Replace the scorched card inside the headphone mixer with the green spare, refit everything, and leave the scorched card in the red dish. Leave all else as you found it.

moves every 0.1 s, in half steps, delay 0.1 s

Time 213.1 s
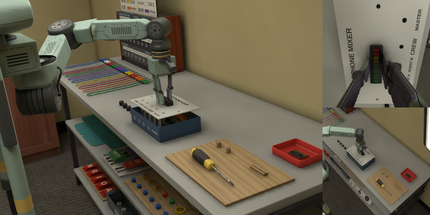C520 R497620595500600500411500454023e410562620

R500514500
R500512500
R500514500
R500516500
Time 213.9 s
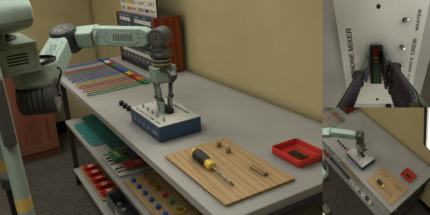C520 R497627595500600500411500454023e410565621

R498500500
hold
R500502500500500500518
hold
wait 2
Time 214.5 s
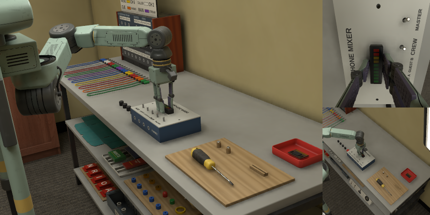C520 R497627595500600500411500454035e410565621

hold
hold
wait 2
R500482500
R503464495
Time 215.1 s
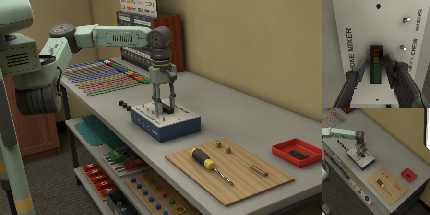C520 R497627595500600500411500454042e410564621

R513450478
R527448459
R541468439
R552492424500500500478
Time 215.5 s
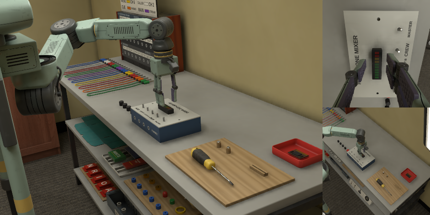C520 R501616589500600500411500454042e418559618

R557506419
R557510419
R554512417e587514477
R554512417e589530477
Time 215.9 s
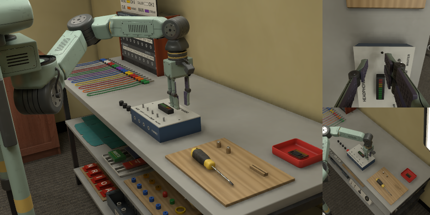C520 R512617573500600500411500454030e432558615

R556512415e591524466
R556512417
R555510419
R555510419
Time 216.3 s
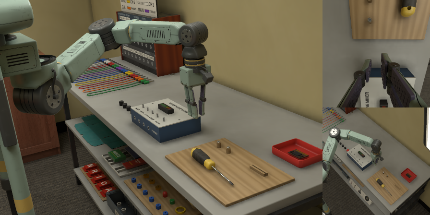C520 R526620553500600500411500454020e455562605

R556510417
R556512417
R550520426
R541528439
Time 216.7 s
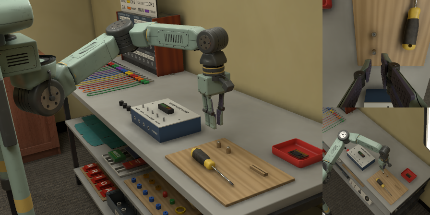C520 R536622537500600500411500454020e467563595

R526534463
R511532485
R501518498
hold
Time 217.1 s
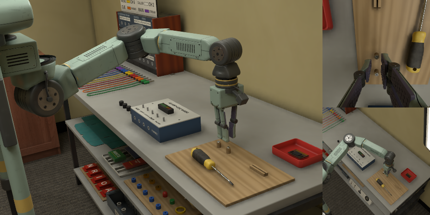C520 R543629529500600500411500454020e475567589

R500500502
hold
hold
hold
R500512498
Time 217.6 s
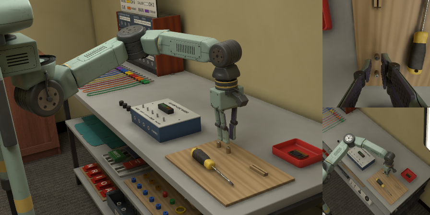C520 R543630529500600500411500454020e475567589

R501526498500502500500
R501530498
R502524500
R500514500
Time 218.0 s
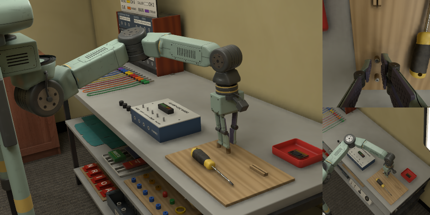C520 R543634528500600500411500455020e476569589

R500508500
hold
hold
R500500500500500500480
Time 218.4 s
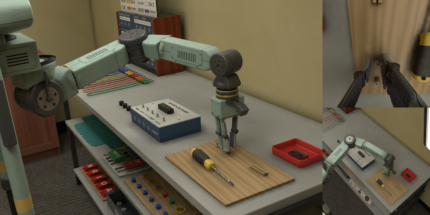C520 R543636528500600500411500455020e476570589

hold
hold
hold
hold
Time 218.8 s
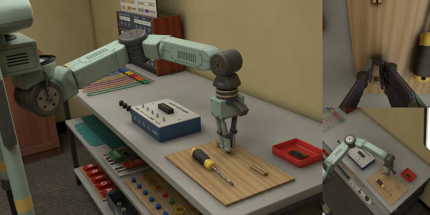C520 R543636528500600500411500455008e476570589

hold
hold
hold
hold
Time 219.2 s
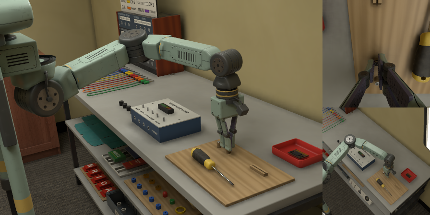C520 R543636528500600500411500455007e476570589

hold
R500492500
R500484500
R500478500
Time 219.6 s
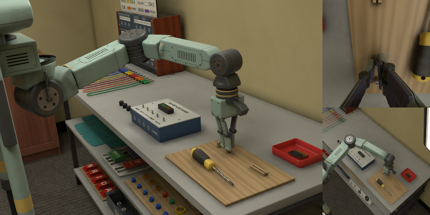C520 R543635528500600500411500455006e476569589

R500476500
R500484500
hold
R500500500
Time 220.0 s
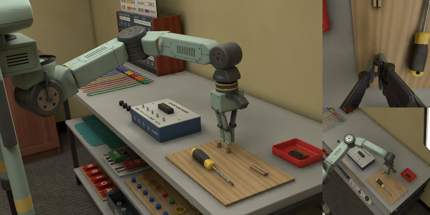C520 R543631528500600500411500455006e475568589

hold
R498498500
R495486505
R489474515
R471474536
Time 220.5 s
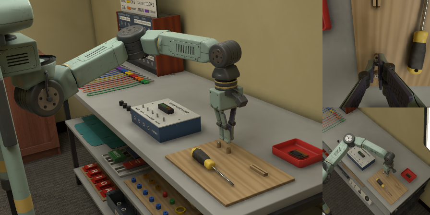C520 R542628530500600500411500455006e474566590

R454480558
R443486573
R440486578
R439486580
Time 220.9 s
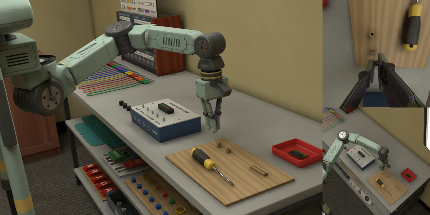C520 R530624544501600500411501455006e460563602

R440486578
R440488578
R438488578
R442488575500498502500
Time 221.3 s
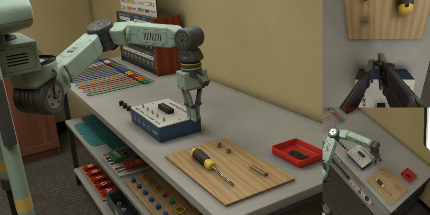C520 R517622561501600500411501455006e442562613

R448488568
R463492550
R475494533500500502500
R487498515
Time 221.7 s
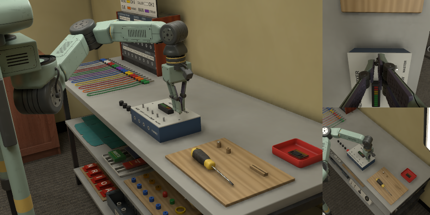C520 R508620572501600500411501454006e431562617

hold
hold
R505514495
R506526490
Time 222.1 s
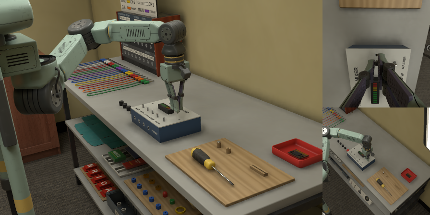C520 R507620573500600500411500454006e429562617

R506526492
R503518497
R500518500
R500518500
